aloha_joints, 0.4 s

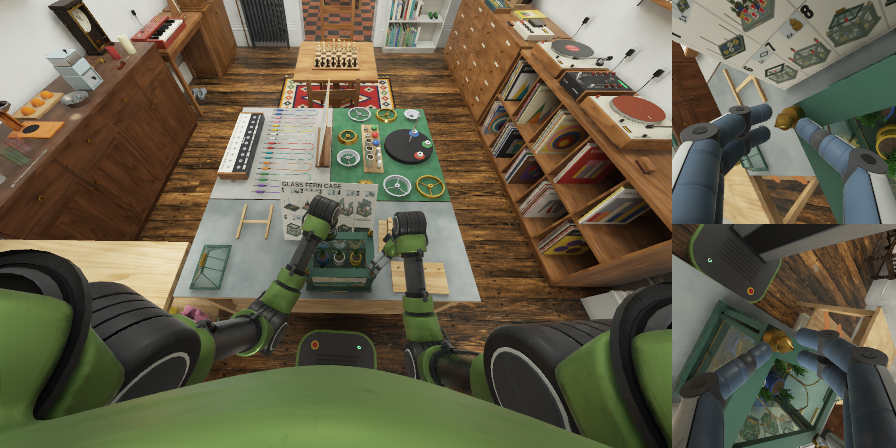R joints -6 -4 115 -2 -110 -127, 370 -124 228, -42 45 -79, -54 57 62, 22, tips 0 -20 145, 12 19 146, -12 19 147. L joints -24 6 103 2 -110 78, 510 120 228, 37 49 -79, -47 -63 -61, 22, tips 0 20 146, 12 -19 147, -12 -20 146. Torso joints 816. Base. Camera 100 3 986, 51 3 -86, 5 -100 0
[-0.412, 0.110, 1.799, 0.036, -1.920, 1.354, 0.18, 0.000, 0.020, 0.146, 0.012, -0.019, 0.147, -0.012, -0.020, 0.146, -0.108, -0.066, 1.999, -0.029, -1.914, -2.225, 0.18, 0.000, -0.020, 0.145, 0.012, 0.019, 0.146, -0.012, 0.019, 0.147, 0.816, 0.000, 0.000, 0.000]

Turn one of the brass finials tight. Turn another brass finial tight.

[-0.400, 0.073, 1.827, 0.033, -1.917, 1.188, 0.00, 0.000, 0.012, 0.145, 0.012, -0.012, 0.147, -0.012, -0.011, 0.146, -0.087, -0.106, 2.023, -0.031, -1.898, -2.092, 0.07, 0.000, -0.013, 0.145, 0.012, 0.013, 0.146, -0.012, 0.012, 0.147, 0.816, 0.000, 0.000, 0.000]
